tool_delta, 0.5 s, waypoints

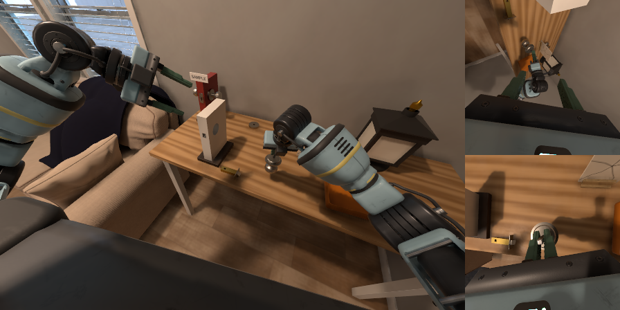R 164 415 425, 6 91 42, 99 0 -13, 8. L -129 182 385, 78 57 25, 30 -70 64, 65. Base. Camera 576, 0 71 70, 100 0 0

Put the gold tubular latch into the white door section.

R508570487501505497494 L465510669548543486474
